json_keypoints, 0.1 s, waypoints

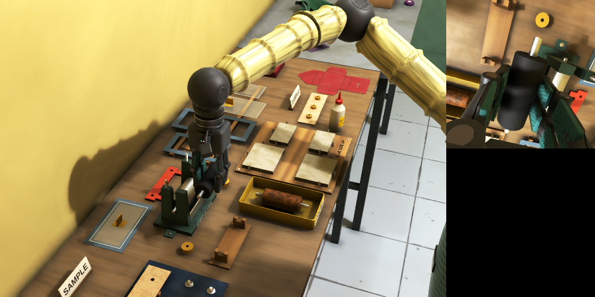R 706 16 137, -1 1 -100, 100 0 -1, 39. Camera 311 946 931, 30 -76 -58, -93 -37 0
{"arm": {"points": [707.2, 14.7, 256.8, 677.1, 15.9, 137.0, 735.8, 16.0, 136.6]}}

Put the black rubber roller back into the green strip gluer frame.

{"arm": {"points": [761.7, 3.8, 282.6, 737.0, 3.9, 162.6, 785.9, 3.8, 162.5]}}
